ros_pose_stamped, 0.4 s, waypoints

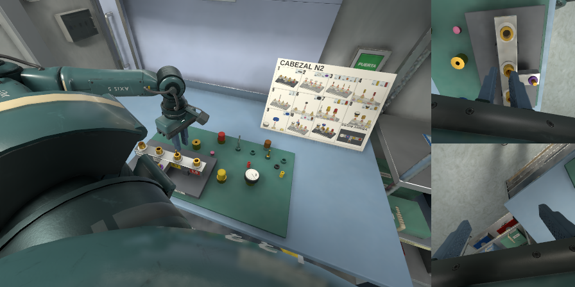R 357 -214 330, 0 0 -100, 0 100 0, 110. L 279 430 145, -1 1 -100, -99 -15 1, 21. Base. Head 47 46. Camera 84 59 563, 47 51 -72, 73 -68 0
right_pose: {position: {x: 0.3572, y: -0.2137, z: 0.3303}, orientation: {x: 0.000, y: 1.000, z: 0.000, w: 0.000}}
right_gripper: {position: 0.1100}
left_pose: {position: {x: 0.2788, y: 0.4297, z: 0.1454}, orientation: {x: -0.757, y: 0.654, z: 0.007, w: 0.001}}
left_gripper: {position: 0.0206}
base: {forward: 0.0000, left: 0.0000, turn_left: 0.000}
head: {pan: 0.823, tilt: 0.799}

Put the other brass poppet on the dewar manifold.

right_pose: {position: {x: 0.3576, y: -0.2137, z: 0.3301}, orientation: {x: 0.000, y: 1.000, z: 0.000, w: 0.000}}
left_pose: {position: {x: 0.4025, y: 0.3509, z: 0.1221}, orientation: {x: -0.756, y: 0.654, z: 0.007, w: 0.000}}
base: {forward: 0.0002, left: 0.0000, turn_left: 0.000}
